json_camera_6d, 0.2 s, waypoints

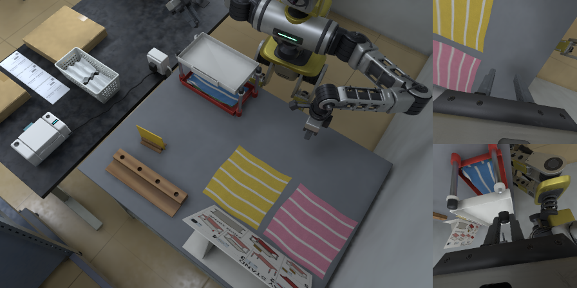R -86 -497 1362, 57 70 42, 60 -71 36, 20. L 327 -46 1168, 1 45 89, 47 -79 39, 41. Base. Camera 1236, -1 -45 -89
{"right": {"position": [-0.086, -0.497, 1.362], "rotation": [-0.554, -0.050, 0.831, 0.603, -0.712, 0.360], "gripper": 0.020}, "left": {"position": [0.327, -0.046, 1.168], "rotation": [-0.884, -0.413, 0.219, 0.468, -0.792, 0.393], "gripper": 0.041}, "base": [0.000, 0.000, 0.000]}

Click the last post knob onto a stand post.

{"right": {"position": [-0.086, -0.494, 1.368], "rotation": [-0.554, -0.050, 0.831, 0.604, -0.711, 0.360], "gripper": 0.000}, "left": {"position": [0.327, -0.046, 1.168], "rotation": [-0.884, -0.413, 0.219, 0.468, -0.792, 0.393], "gripper": 0.041}, "base": [0.000, 0.000, 0.000]}
